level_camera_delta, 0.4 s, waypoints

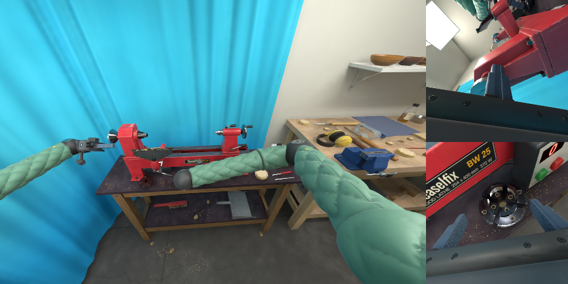R -65 640 542, 27 67 69, 93 0 -37, 110. L -536 469 593, 100 0 4, -3 71 71, 0. Base. Head -5 36. Camera 718, 0 60 80, 100 0 0

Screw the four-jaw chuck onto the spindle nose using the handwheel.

R510511511498525501500 L500500500500500500501 B500500500
